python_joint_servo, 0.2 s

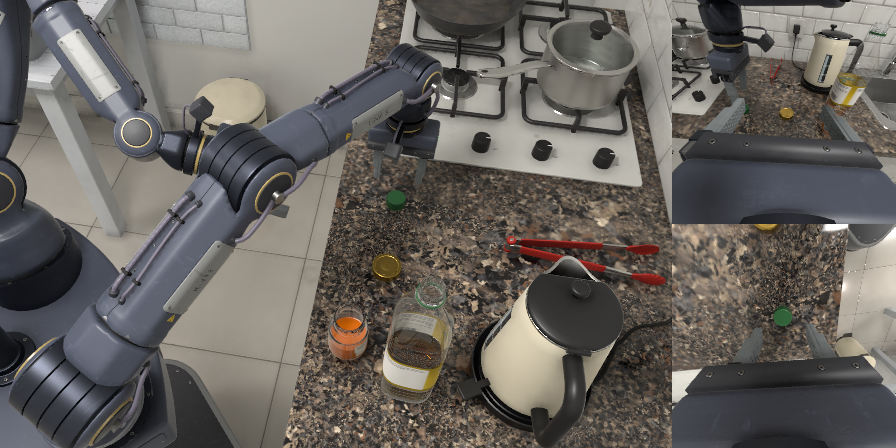R joints -20 65 -20 35 -2 84 -32, 662 -97 84, 2 0 -100, -67 74 -1, 62. L joints 11 36 53 130 18 -40 124, 450 -75 185, 70 -66 -26, -68 -73 0, 110. Torso joints 529. Camera 157 -594 869, 36 48 -80, 81 -58 2
right.servo_j([-0.341, 1.138, -0.349, 0.614, -0.031, 1.460, -0.550])
right.gripper.move(0.062)
left.servo_j([0.197, 0.625, 0.920, 2.276, 0.313, -0.692, 2.162])
left.gripper.move(0.110)
torso.move(0.529)

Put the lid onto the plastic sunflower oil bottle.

right.servo_j([-0.326, 1.170, -0.345, 0.571, -0.026, 1.479, -0.548])
left.servo_j([0.198, 0.625, 0.921, 2.277, 0.312, -0.692, 2.163])
